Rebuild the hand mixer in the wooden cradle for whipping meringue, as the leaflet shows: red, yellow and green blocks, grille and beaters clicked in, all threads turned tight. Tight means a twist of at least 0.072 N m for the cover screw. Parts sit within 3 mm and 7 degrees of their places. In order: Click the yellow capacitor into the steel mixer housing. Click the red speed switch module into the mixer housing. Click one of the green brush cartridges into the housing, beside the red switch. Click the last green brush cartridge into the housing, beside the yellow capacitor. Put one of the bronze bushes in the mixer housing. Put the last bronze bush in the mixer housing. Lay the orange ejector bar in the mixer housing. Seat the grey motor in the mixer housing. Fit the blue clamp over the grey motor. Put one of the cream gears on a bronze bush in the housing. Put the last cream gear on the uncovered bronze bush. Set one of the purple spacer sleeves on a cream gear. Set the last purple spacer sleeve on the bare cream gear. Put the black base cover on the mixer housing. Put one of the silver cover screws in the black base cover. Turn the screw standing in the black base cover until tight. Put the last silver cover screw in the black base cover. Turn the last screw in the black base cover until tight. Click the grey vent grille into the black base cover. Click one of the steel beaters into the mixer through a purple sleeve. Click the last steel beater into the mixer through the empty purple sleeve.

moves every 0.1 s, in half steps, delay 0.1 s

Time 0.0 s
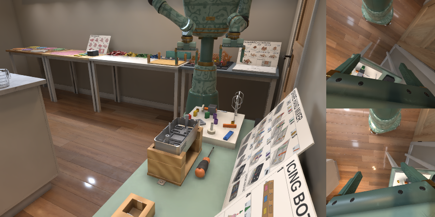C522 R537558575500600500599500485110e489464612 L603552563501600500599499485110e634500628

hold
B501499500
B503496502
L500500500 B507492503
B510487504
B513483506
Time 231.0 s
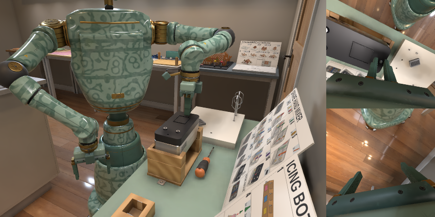C522 R430643420500600500596500528110e378538419 L525578431500600500527500596017e568514489

hold
hold
L498498501500500500483
hold
hold
hold
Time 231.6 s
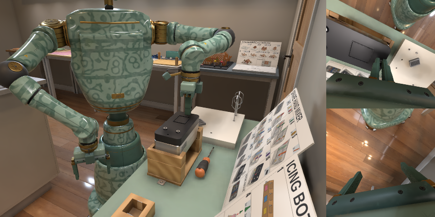C522 R430643420500600500596500528110e378538419 L526578431500600500527500596008e568514489

L498500501500518500500
L498500501500560500500
L498500501498596501500
L498500501498610501500
L498500501500612500500e498524501
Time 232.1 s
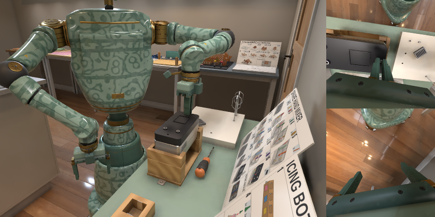C522 R430643420500600500596500528110e378538419 L525578431500600500570500572008e568517489

L498500501500612500500
L500500503500612500500
L500500503500612500500
L501500502500612500500
L501500502498612501500
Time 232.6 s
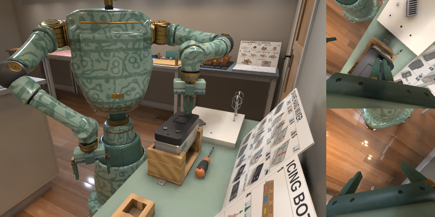C522 R430643420500600500596500528110e378538419 L525578431500600500594500466008e567522489

L502500503498612501500
L502500503499612498500
L504500502499612498500
L503500500499612498500
L503498500497612500500
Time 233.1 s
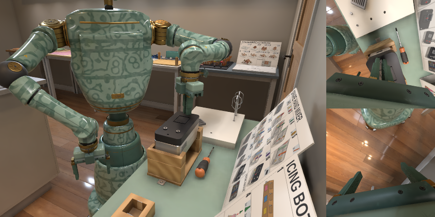C522 R430643421500600500596500528110e378538419 L525578431499600501518501402008e567527490

L503498500497612500500e494526505
L504498499497612500500
L504498499497612500500
L503498498497612500500
L503498498497612500500
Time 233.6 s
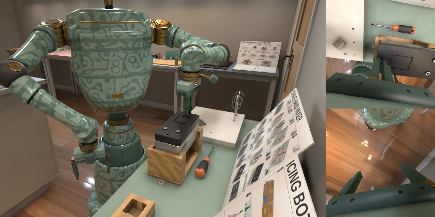C522 R430643421500600500596500528110e378538419 L525578432499600501431500428008e565533491

L502498496497612500500
L502498496497612500500e490528500
L500498497496612501500
L500498497496612501500
L500498497497612500500
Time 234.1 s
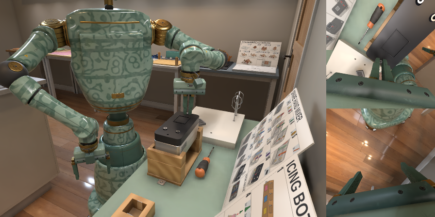C522 R430643420500600500596500528110e378538419 L525578432500600501403500523008e563539491

L499498498498612501500
L499498498498596501500e486526501
L497498500498552501500
hold
L497498500500502500500
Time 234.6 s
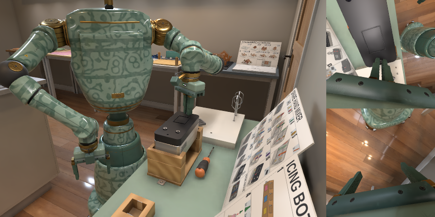C522 R430643420500600500596500528110e378538419 L526578431500600500445500583008e560544491

hold
hold
L498498501500500500510
hold
hold
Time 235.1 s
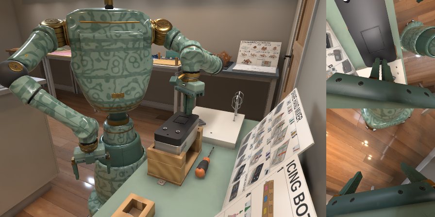C522 R430643420500600500596500528110e378538419 L525578431500600500446500584018e560544491

L500500500
L500500500500482500500
L500500500500438500500
L500498500500404500500
L500498500500390500500
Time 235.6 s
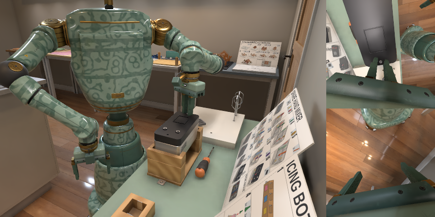C522 R430643420500600500596500528110e378538419 L525578431500600500423500564018e562541491

L501498502500388500500e510478500
L500498503500388500500
L498498501502388499500
L500498500502388499500
L500500500500388500500
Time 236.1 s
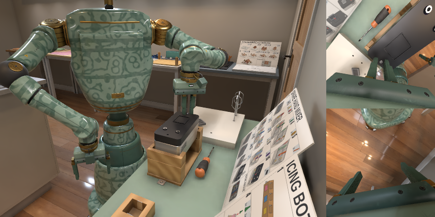C522 R430643420500600500596500528110e378538419 L525578431500600500406500466018e564534491

L500498500500388500500
L498498501501388502500e506484498
L500498500501388502500
L501500502502388499500
L501498502502388499500
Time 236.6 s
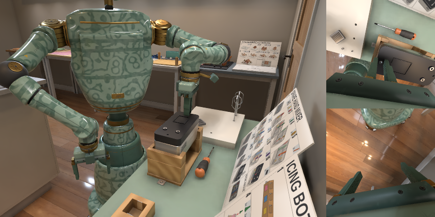C522 R430643420500600500596500528110e378538419 L526578431500600500482500402018e566529490

L498498501500388500500
L498498501500388500500
L500500500502388499500
L500500500503388500500
L500498500501388502500
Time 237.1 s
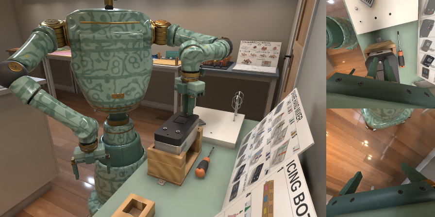C522 R430643420500600500596500528110e378538419 L525578431500600500582500443018e567523489

L501498502500388500500
L500498503500388500500e501490502
L498498501500388500500
L500500500500388500500
L500500500500388500500
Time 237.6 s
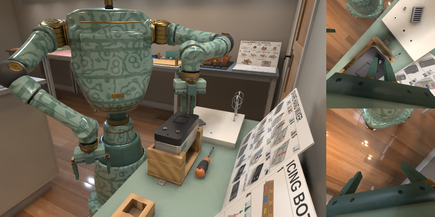C522 R430643420500600500596500528110e378538419 L525578431500600500590500543018e568519489

L500498500501388502500
L500498503501388502500
L500498503502404499500
L500498500502448499500
L499500498500484500500
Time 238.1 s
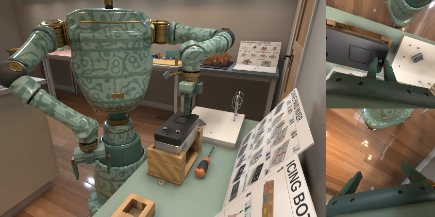C522 R430643420500600500596500528110e378538419 L525578431500600500529500596018e568515489

L500500500
hold
L500498503500502500482
hold
hold
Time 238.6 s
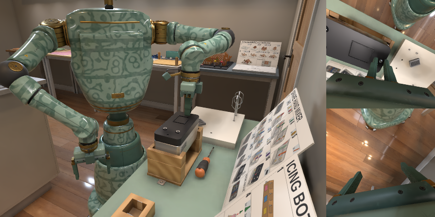C522 R430643420500600500596500528110e378538419 L525578431500600500527500596007e568515489

hold
L500498500500516500500
L498498501498560501500
L498498501498596501500
L500498503500610500500
